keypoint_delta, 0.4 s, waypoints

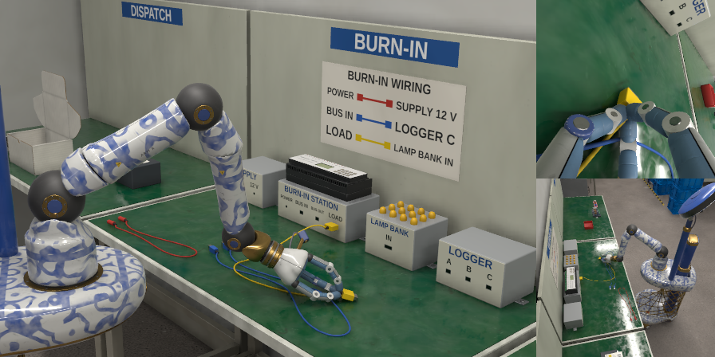R 151 751 1531, 87 49 -10, 14 -43 -89, 0, tips 0 -5 147, 7 3 146, -8 8 147. Base. Camera 1572, 0 30 95, 100 0 0

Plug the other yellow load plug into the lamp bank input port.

R499476500500498496499502504t500513492i488494491m516487490 B500500500
